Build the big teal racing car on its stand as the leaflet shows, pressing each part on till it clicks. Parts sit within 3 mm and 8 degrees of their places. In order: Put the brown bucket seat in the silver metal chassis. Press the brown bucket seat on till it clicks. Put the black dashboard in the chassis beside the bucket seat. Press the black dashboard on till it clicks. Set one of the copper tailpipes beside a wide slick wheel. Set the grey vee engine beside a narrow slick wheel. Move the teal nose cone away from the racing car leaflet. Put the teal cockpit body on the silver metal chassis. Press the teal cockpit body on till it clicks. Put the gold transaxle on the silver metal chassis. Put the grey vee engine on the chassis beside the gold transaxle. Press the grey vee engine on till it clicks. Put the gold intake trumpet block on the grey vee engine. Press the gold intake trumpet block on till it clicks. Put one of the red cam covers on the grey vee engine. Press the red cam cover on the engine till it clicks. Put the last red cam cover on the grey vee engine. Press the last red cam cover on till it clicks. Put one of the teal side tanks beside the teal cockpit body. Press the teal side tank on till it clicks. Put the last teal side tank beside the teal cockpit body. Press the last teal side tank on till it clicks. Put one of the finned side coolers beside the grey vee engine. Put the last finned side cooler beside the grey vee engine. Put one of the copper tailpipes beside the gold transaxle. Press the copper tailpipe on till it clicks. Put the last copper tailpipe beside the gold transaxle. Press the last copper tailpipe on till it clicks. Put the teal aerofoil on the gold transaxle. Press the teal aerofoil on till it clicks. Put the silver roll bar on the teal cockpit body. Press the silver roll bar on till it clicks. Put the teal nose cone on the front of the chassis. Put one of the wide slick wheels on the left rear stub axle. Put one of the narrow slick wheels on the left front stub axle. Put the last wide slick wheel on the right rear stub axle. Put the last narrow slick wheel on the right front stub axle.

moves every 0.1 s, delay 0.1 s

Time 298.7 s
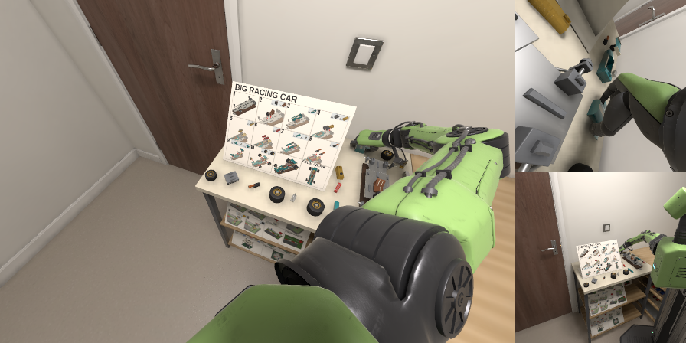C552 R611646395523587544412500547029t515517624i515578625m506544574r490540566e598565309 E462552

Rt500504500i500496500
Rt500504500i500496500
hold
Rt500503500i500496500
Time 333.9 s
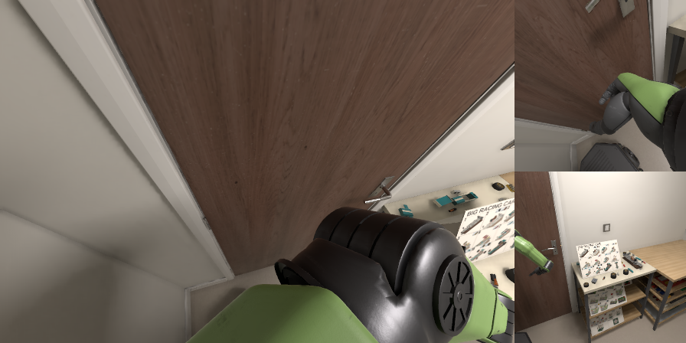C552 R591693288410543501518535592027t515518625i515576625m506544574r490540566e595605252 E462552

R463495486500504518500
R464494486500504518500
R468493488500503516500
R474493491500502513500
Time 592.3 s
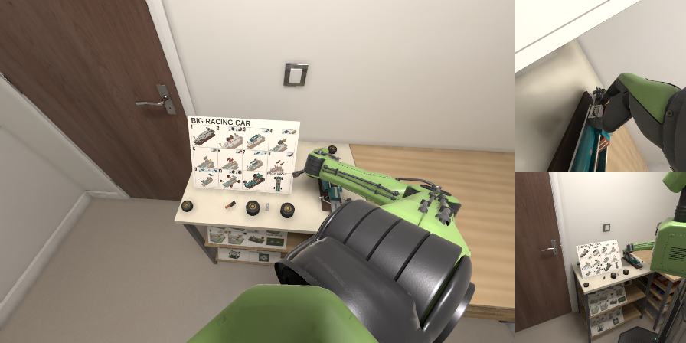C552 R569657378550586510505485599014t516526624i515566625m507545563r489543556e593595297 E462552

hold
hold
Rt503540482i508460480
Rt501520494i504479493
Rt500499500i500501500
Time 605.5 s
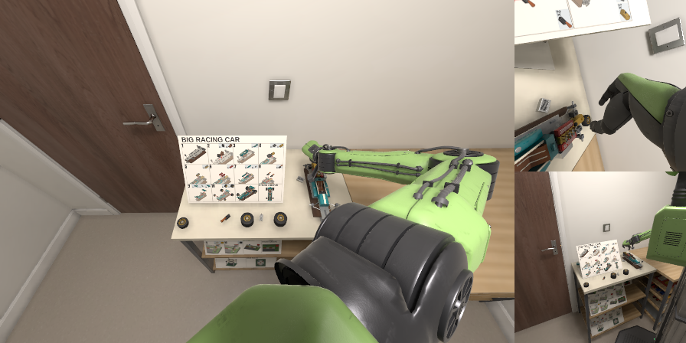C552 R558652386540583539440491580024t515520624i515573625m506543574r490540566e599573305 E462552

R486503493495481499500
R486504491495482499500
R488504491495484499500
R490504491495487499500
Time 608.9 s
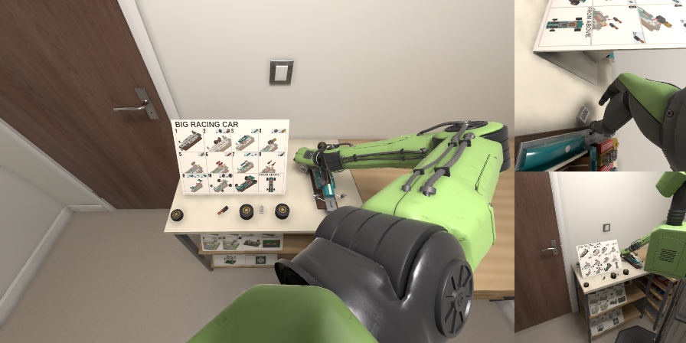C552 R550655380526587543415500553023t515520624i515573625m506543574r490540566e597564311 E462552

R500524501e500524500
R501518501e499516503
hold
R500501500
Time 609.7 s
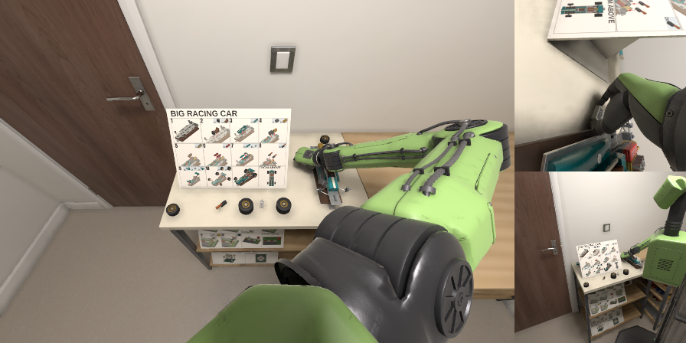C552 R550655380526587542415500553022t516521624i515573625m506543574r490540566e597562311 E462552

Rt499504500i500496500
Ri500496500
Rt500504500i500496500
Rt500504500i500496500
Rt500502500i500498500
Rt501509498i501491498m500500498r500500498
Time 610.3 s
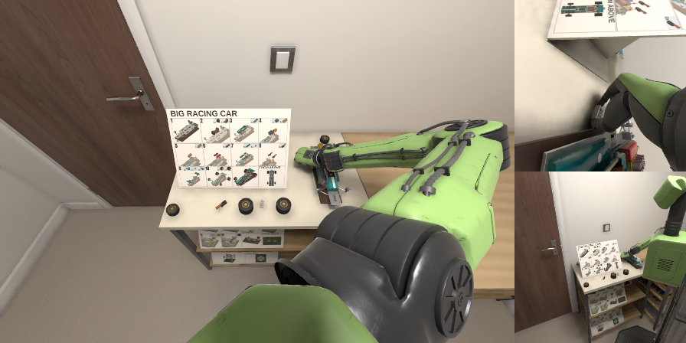C552 R550655380526587542415500553015t515527624i515569625m506543572r490540564e597562311 E462552

Rt502516495i502483495m500500497r500500497
Rt502519494i503481494m500500497
Rt502519494i503480494m500500497r500500497
Rm500500497r500500497
Rm500500497
Rm500500497r500500497
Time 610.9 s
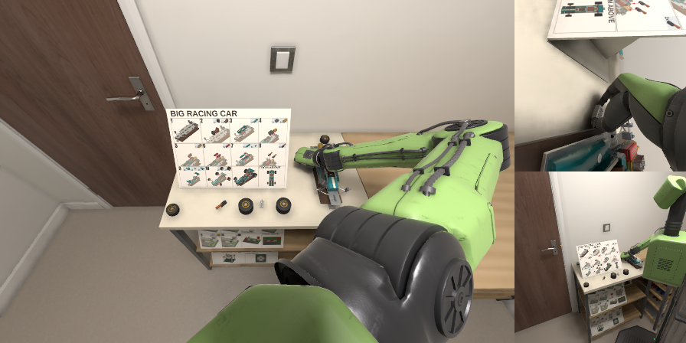C552 R550655380526587542415500553014t515527624i516568625m506543568r490540561e597562311 E462552

hold
R500496500m500500497r500501497e500497500
R500489500e500490500
R500480499e499480501
R500474499m500501498r500501498e498473503
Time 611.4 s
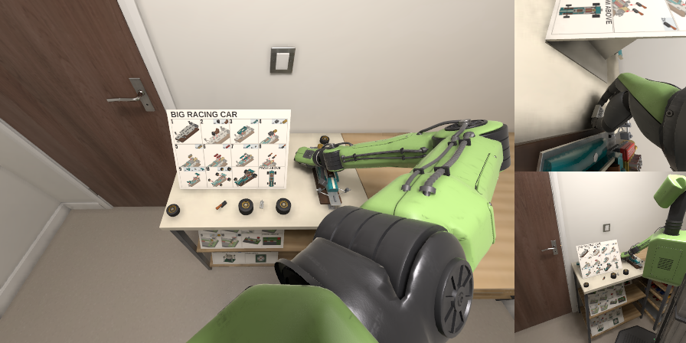C552 R550655380526587542415500553014t515527624i516568625m506543565r490541558e597561311 E462552

R500469499e496468506
R500471499e497471505
R501474498e499475501
R502475498e500477500
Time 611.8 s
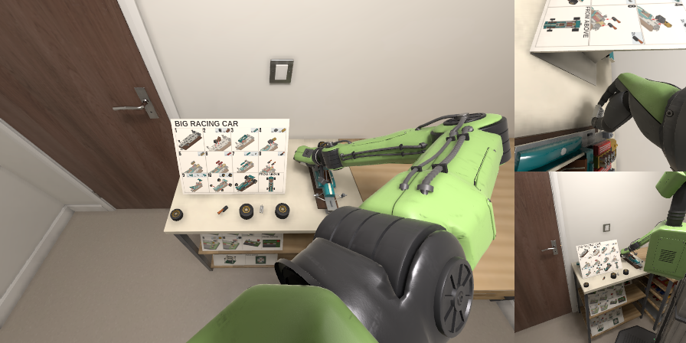C552 R550654381527587542415501553014t515527624i516568625m506544563r490542556e596559313 E462552

R502474498e500478500
R502475498e501478499
R501479498e503483495
R501486498e503491494
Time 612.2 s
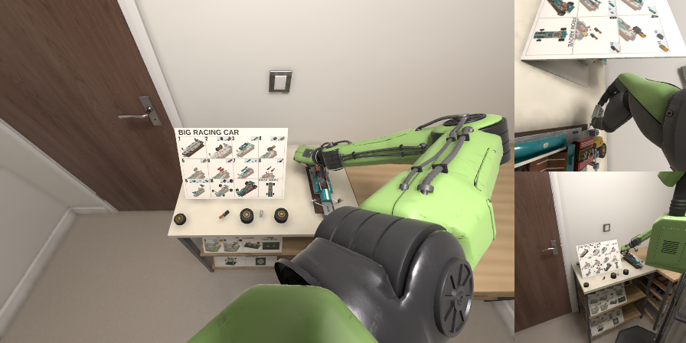C552 R550654381527587542415501553014t515527624i516568625m506544563r490542556e597560312 E462552

R501494499
hold
hold
hold
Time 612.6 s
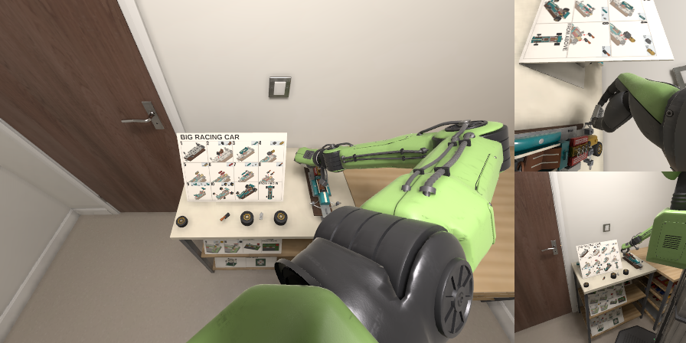C552 R550655380526587542415500553014t515527624i516568625m506544563r490542556e597562311 E462552

hold
R510500507499503502500
R522501515497506504500
R535500524496509506500
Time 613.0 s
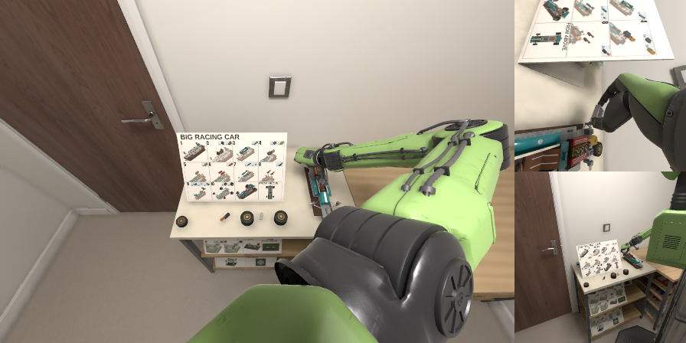C552 R553655382526588541417499555014t515527624i516568625m506544563r490542556e597561312 E462552

R543497528495511508500
R548493527493513510500
R548490521492513511500
R543491512492512512500
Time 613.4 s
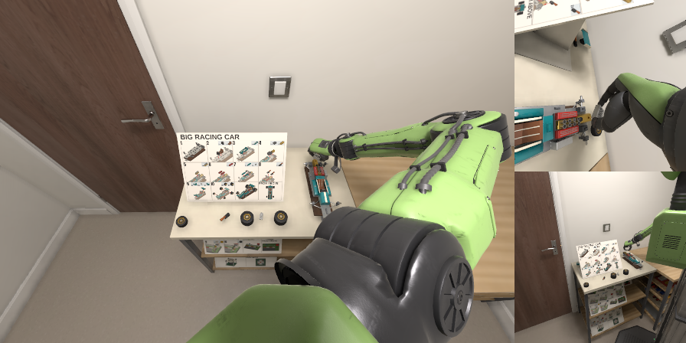C552 R571654392520594529427495568014t515527624i516568625m506544563r490542556e595558314 E462552

R537495503492511513500
R532499493491510514500
R527503485491509515500
R522506479491508515500
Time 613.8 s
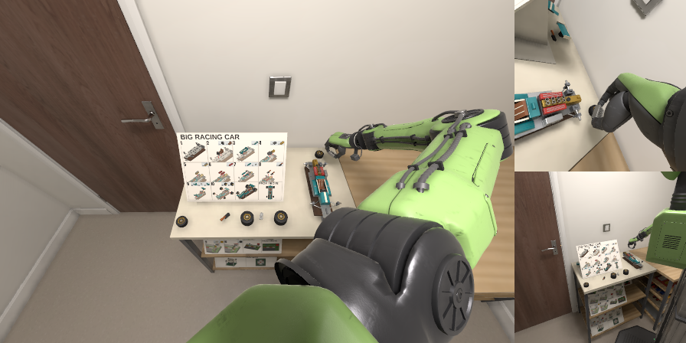C552 R585652392505599514440491579014t515527624i516568625m506544563r490542556e597560312 E462552

R518508474491507515500
R515509471490506515500
R512510468490506516500
R510511466491506516500
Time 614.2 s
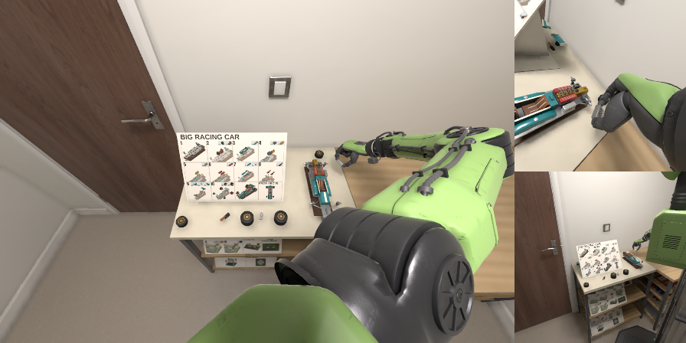C552 R592656381483599501450490586014t515527624i516568625m506544563r490542556e600567306 E462552

R508511464491506516500
R507510462491505517500
R505509461491505517500
R503508460491504517500
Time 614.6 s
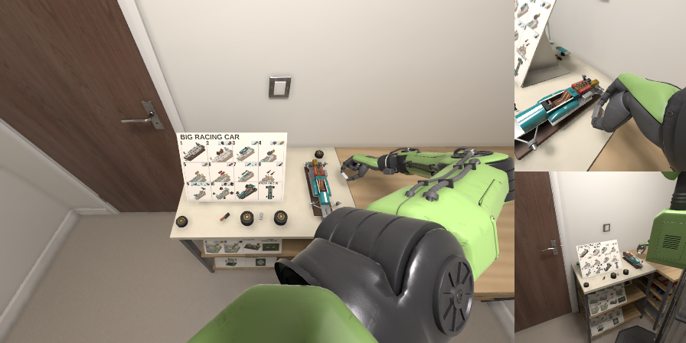C552 R594660365460591491459491591014t515527624i516568625m506544563r490542556e602575298 E462552

R501507459491504517500
R500507459492504517500
R500506458492504517500
R499504457491504517500
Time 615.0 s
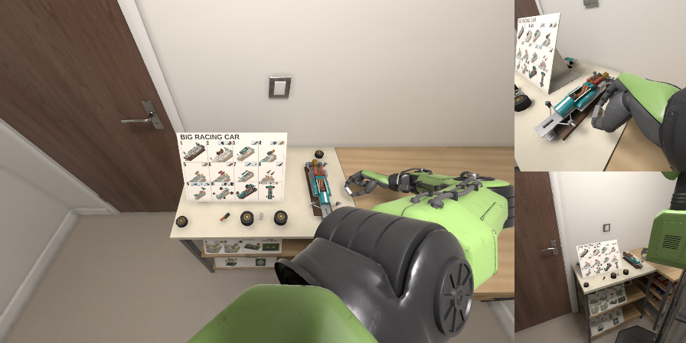C552 R594663348438577484467493594014t515527624i516568625m506544563r490542556e603583290 E462552

R498503458492503517500
R497502463493503515500
R497501469494502513500
R497500477496501509500
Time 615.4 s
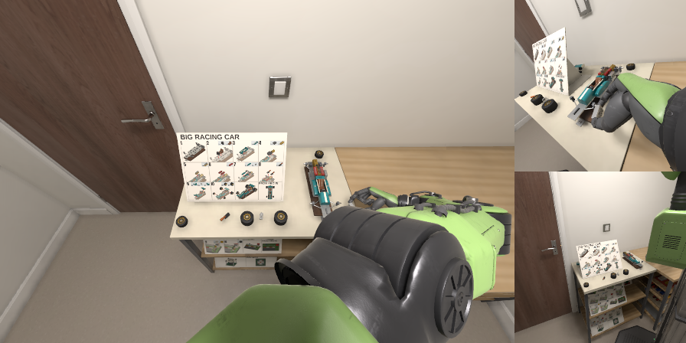C552 R593664332422559480473497596014t515527624i516568625m506544563r490542556e602590282 E462552

R498499483497501507500
R498499491
Rt503519495m500501499r500501500
hold
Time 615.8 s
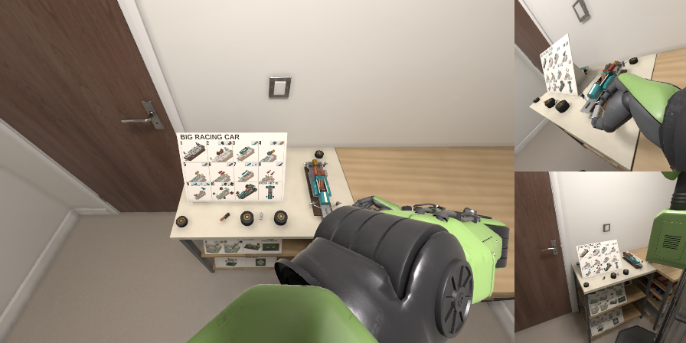C552 R592664326417551479474498597014t515527624i516568625m506544563r490542556e602592280 E462552

hold
R500502500
R500508500e500508500
R500517500e500517500
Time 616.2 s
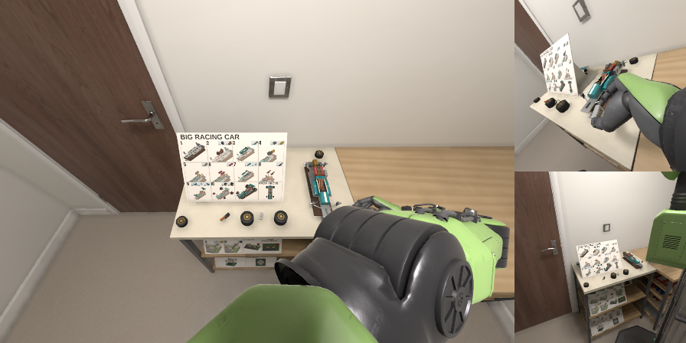C552 R592664326417552479475498597015t516527624i516568625m506545562r490543556e602593280 E462552

R500524500e500524500
R501527500e500525499
R500527500e500525499
R500524500e500523500
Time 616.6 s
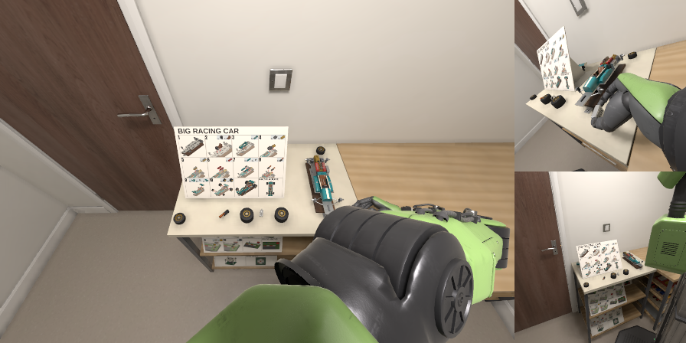C552 R592664325417552479475498597015t516527624i516568625m506545562r490543556e602593279 E462552

R500517500e500520502
R501508501e500511502
hold
hold
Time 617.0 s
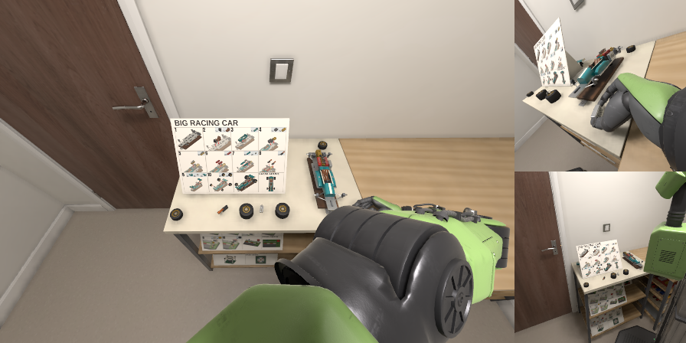C552 R592663326417551479474498597015t517527624i516568625m506545562r490543556e602592280 E462552

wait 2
Rt500515496i501486496
Rt500505499i500495499
Rt500499500i500501500
Rt500498500i500502500
Rt500497500i500503500
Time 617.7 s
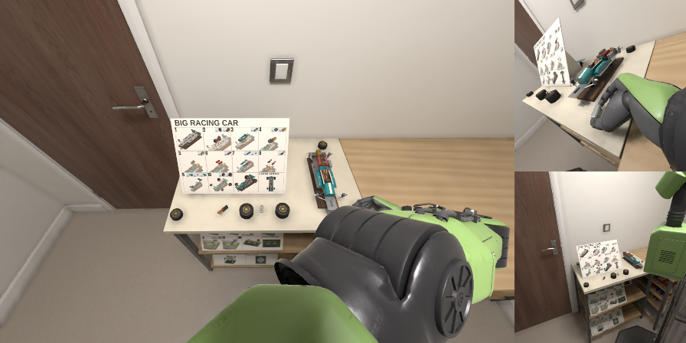C552 R592664326417551479474498597018t517525624i516570625m506545562r490543556e602592280 E462552

Rt500496500i500504500
Rt499494500i500505500m500499505r500498504
Ri500503500m500498507r500499505
Rt498497500i499501500m500499508r500499505
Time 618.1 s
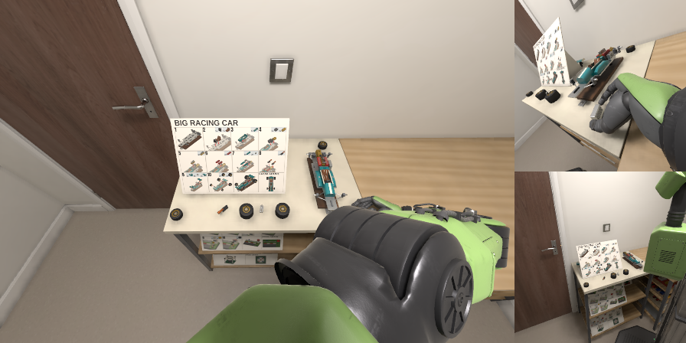C552 R592664326417551479474498597025t517519624i516575625m506544566r490542559e602592280 E462552

Ri499500500m500499507r500499506
Rm500500505
Rr500499504
hold
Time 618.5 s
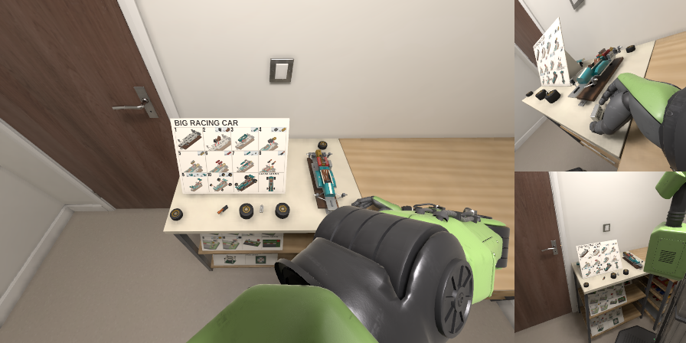C552 R592664326417551479474498597026t515518624i515575625m506543574r490540566e602592280 E462552

hold
R499497500
R499491500e500491500
R500482499e500483500
R500476499e500478500
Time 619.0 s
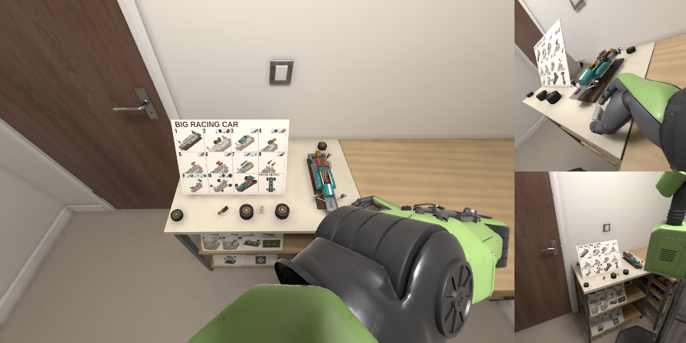C552 R592664326417551479474498597026t515518624i515575625m506543574r490540566e602592280 E462552

R499473499e500475501
R499475500e500476500
R499480500e500480500
R499489500
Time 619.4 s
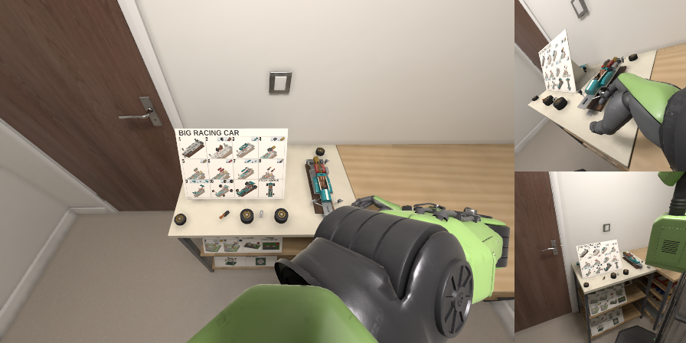C552 R592664326417551479474498597026t515518624i515575625m506543574r490540566e602592280 E462552

hold
hold
R500500500
hold
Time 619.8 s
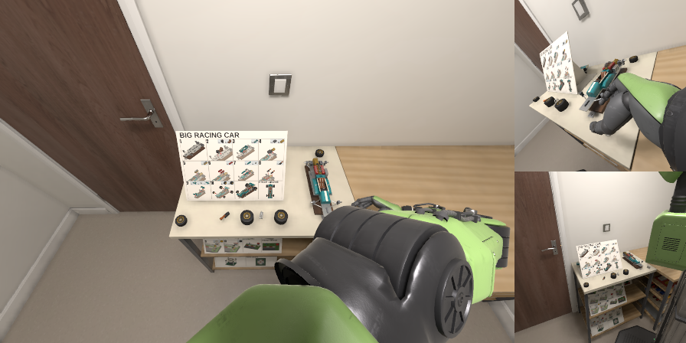C552 R592663326417551479474498597026t515518624i515575625m506543574r490540566e602592280 E462552

hold
B494500495
B481500485
B464501468
R504499495 B452503450
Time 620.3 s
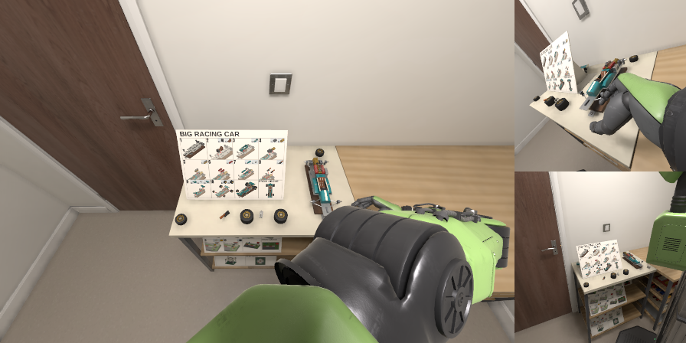C552 R593663325417552478474499597026t515518624i515575625m506544574r490540566e606591275 E462552

B445504444
B446504447
B454503456
B469503468
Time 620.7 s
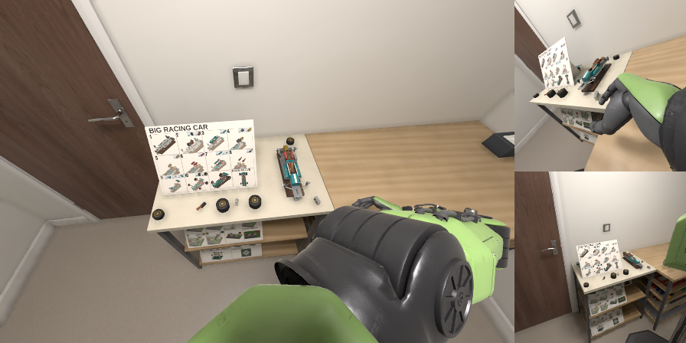C551 R592664326417551479474498597026t515518624i515575625m506544574r490540566e603592278 E462552

B485502483
R497500503
hold
hold
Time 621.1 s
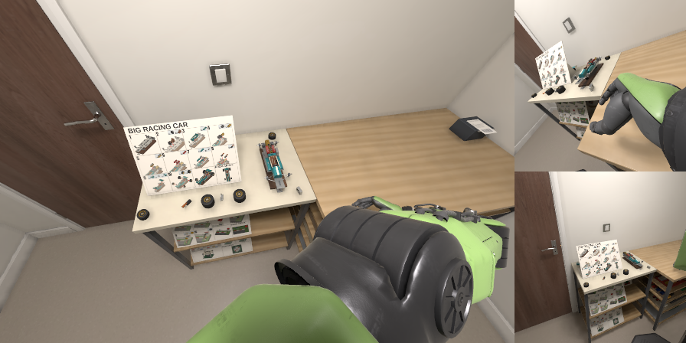C552 R592663326417551479474498597026t515518624i515575625m506544574r490540566e602592280 E462552

R500499499
hold
hold
hold
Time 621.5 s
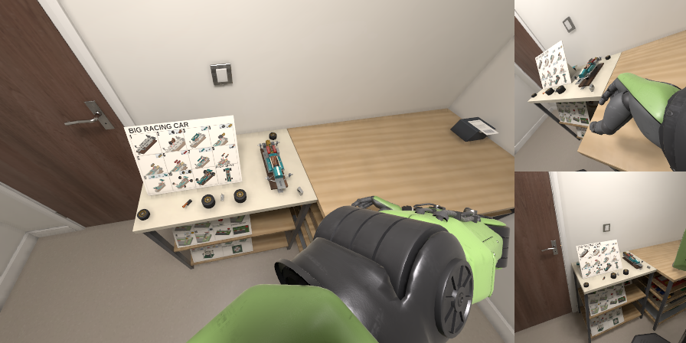C552 R592663326417551479474498597026t515518624i515575625m506544574r490540566e602592280 E462552

R495502511501500496500t500498500i500502500 B500500500
R491505522501499492500
R484507534502499488500
R479509541503499485500i500501500
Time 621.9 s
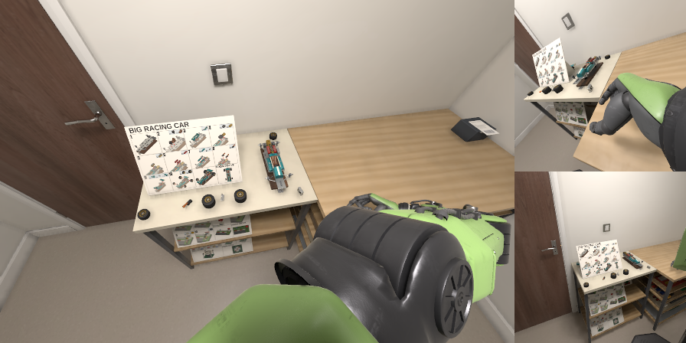C552 R590665332421557478473499596028t515517624i515576625m506544574r490540566e603588283 E462552

R476508543504498484500
R475507539504498483500
R473506535505498483500
R471504532505498483500
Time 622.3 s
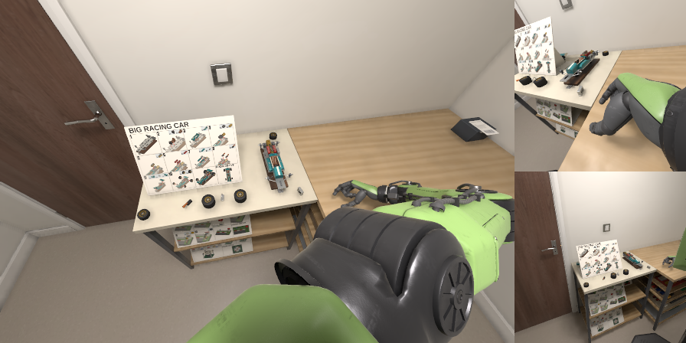C552 R580669348437575480470500596029t515517624i515577625m506544574r490540566e604580291 E462552

R471502528505498484500
R470500525505498484500
R469499520505498483500
R469498515506498483500
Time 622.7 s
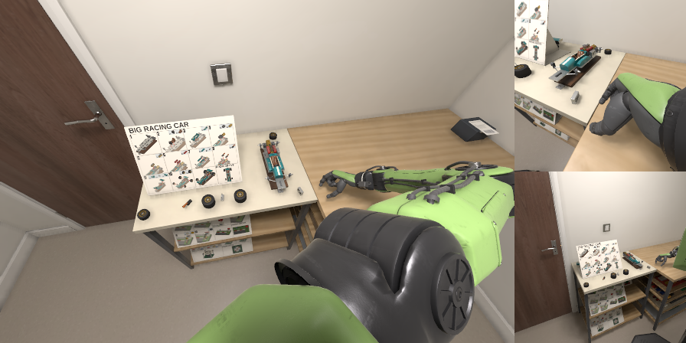C552 R568670359456589484468501595029t515517624i515577625m506544574r490540566e603572299 E462552

R469496511506498484500
R470494507506497485500
R471492502506497485500
R472491499506497485500
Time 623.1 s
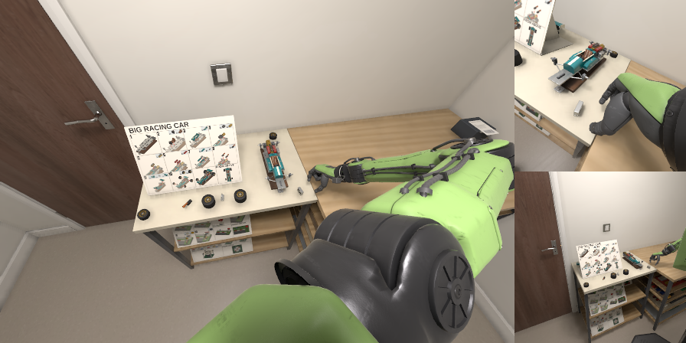C552 R557668364478597491464500593029t515517624i515577625m506544574r490540566e600565307 E462552

R476490496506497487500
R482490494505498489500
R487492495504499492500
R491494496503499494500
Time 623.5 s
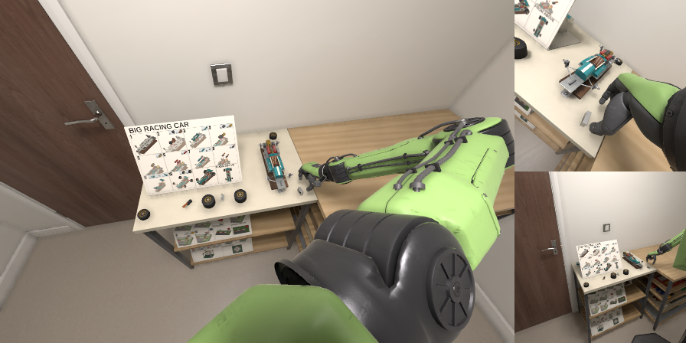C552 R548665362496600498461500592029t515517624i515577625m506544574r490540566e597560312 E462552

R495497498501499497500
hold
hold
hold
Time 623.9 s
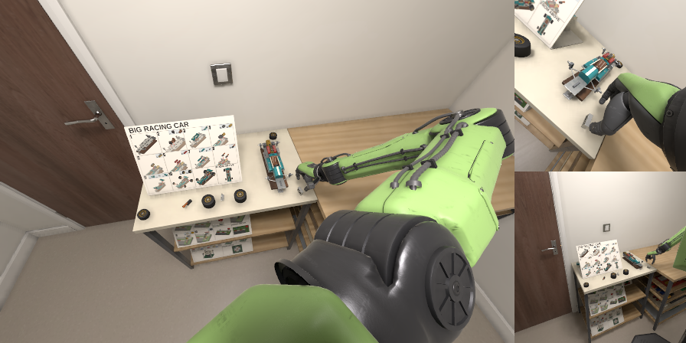C552 R546663361500600500460500592029t515517624i515577625m506544574r490540566e596558313 E462552

hold
hold
R500500499
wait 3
R502501500
R503502500500499500500
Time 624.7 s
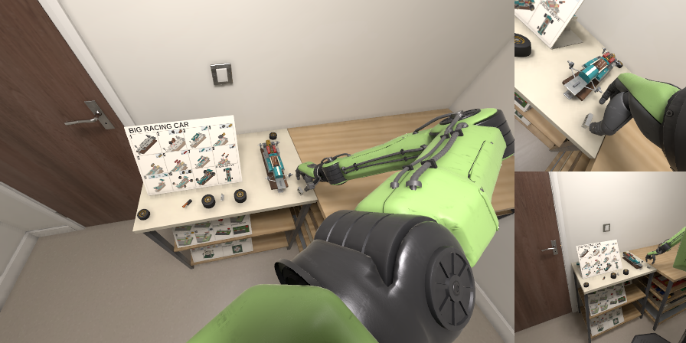C552 R547664361500600500460500592029t515517624i515577625m506544574r490540566e596559313 E462552

hold
R501500500
hold
hold
R500500500
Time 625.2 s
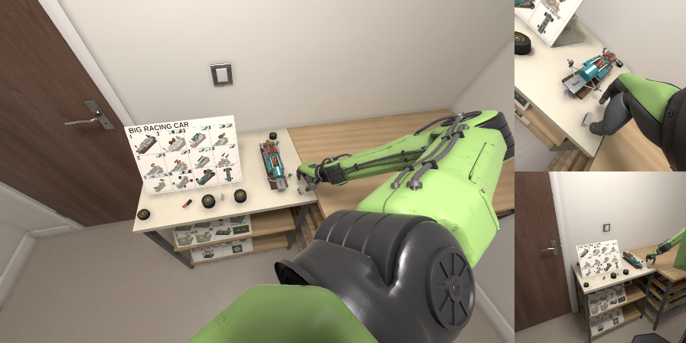C552 R548664361500600500459500591029t515517624i515577625m506544574r490540566e596559313 E462552

R500505500e500505500
R500513500e500513500
R499521500e501522498
R499525500e502525498
R499524500e500524499
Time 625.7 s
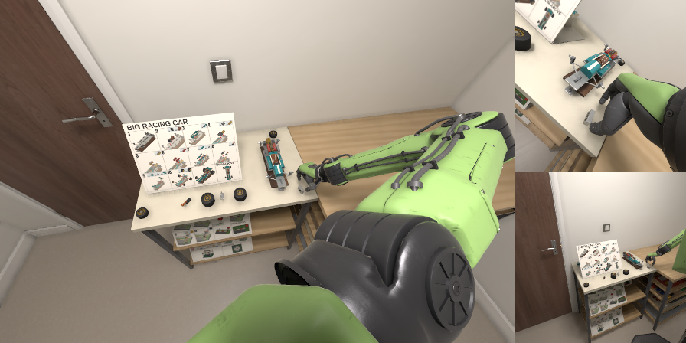C552 R548664361500600500459500591029t515517624i515577625m506544574r490540566e597561312 E462552

R499519501e499519502
R499510500e499510502
R500503500
hold
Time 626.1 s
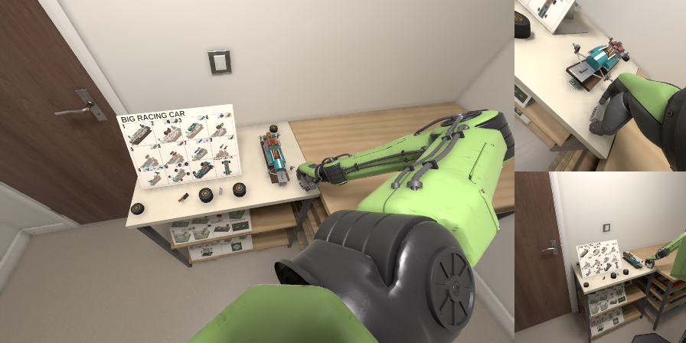C552 R547664361500600500459500591029t515517624i515577625m506544574r490540566e596559313 E462552

hold
hold
Rt500502500i500499500
Rt500505500i500496500
Rt500505500
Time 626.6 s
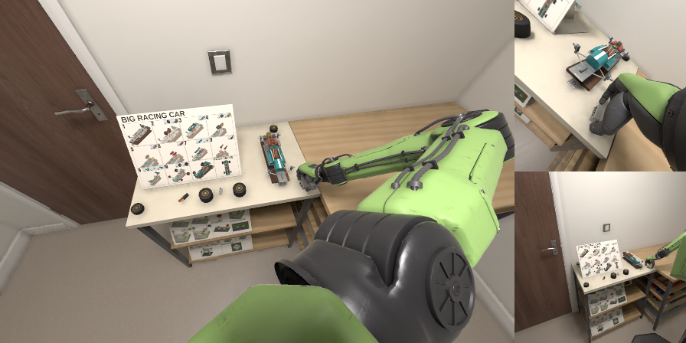C552 R548664361500600500459500591027t515518624i515576625m506544574r490540566e596559312 E462552

Rt500505500i500495500
Rt500504500i500496500
Rt500504500i500496500
Rt500504500i500496500
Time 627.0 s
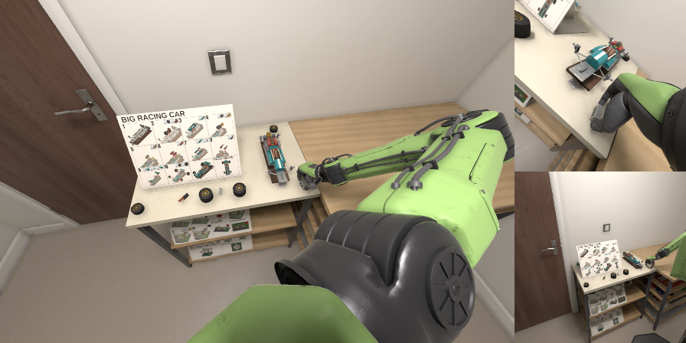C552 R548664361500600500459500591019t515524624i515571625m506544574r490540566e596559312 E462552

Rt500504500i500496500
Rt500499500i500496500
Rt501511497i501489497r500500499
Rt503527491i504474491m500500497r500500497
Rt505541481i507463482
Rt505541481i507463482m500500497r500500497
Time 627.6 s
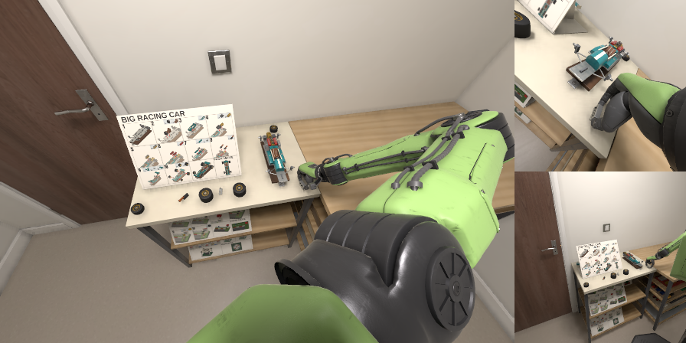C552 R548664361500600500459500591014t515527624i516567625m506544572r490540563e596559312 E462552

Rt505541481i507461481m500500497r500500497
Rm500500497
Rt504540481m500500497r500500497
Rm500500497r500500497
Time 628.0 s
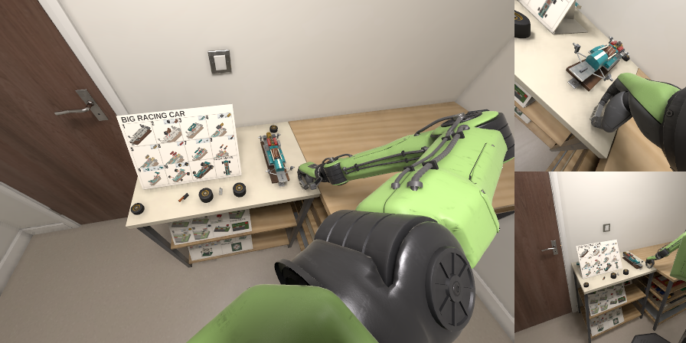C552 R548664361500600500459500591013t516528624i515568625m506544568r490541560e596559312 E462552

hold
R499497500m500500497r500501498
R499490500e500491500
R500482500e500482501
